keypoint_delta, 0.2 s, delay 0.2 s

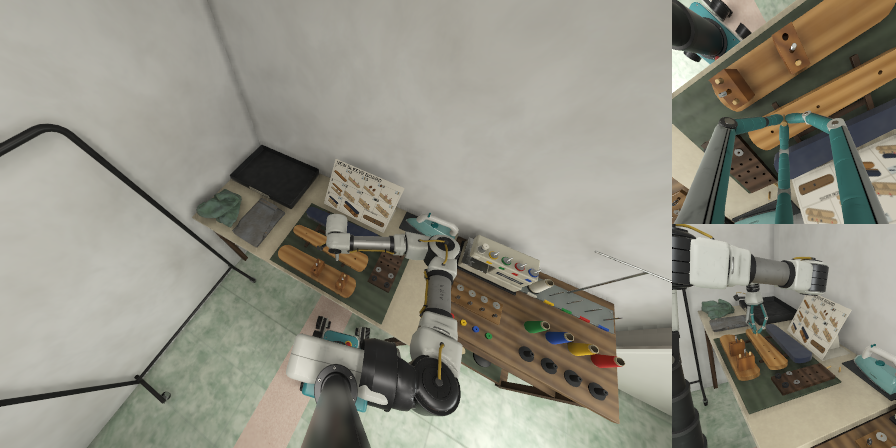R 4 1018 415, 1 100 4, 1 -4 100, 4, tips 0 -8 199, 8 4 199, -8 5 199. Base. Camera 1992, 0 87 49, 100 0 0

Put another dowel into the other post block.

R398514447497501503504500502t500513495i483491492m517490493 B500500500
